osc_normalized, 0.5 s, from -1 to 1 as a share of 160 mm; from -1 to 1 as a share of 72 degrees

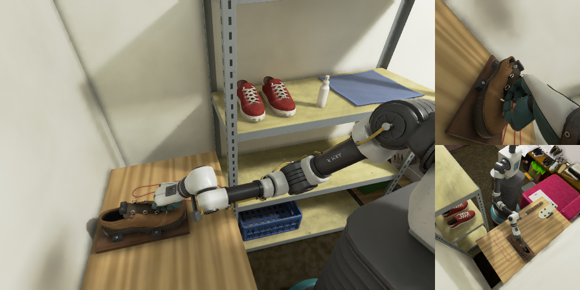R 531 -492 82, 15 -32 -93, 94 -25 24, 0, tips 18 37 107, 19 53 109, 6 43 74, -10 40 66, -21 39 60. Base. Camera 501 34 734, -26 -74 -62, -93 37 -6

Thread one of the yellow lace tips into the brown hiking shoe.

[0.000, 0.028, 0.031, 0.000, -0.009, 0.037, 1.00, 0.000, 0.026, -0.012, 0.002, -0.025, -0.011, 0.002, 0.000, -0.031, 0.001, -0.001, -0.033, 0.009, 0.006, -0.025, 0.000, 0.000, 0.000]
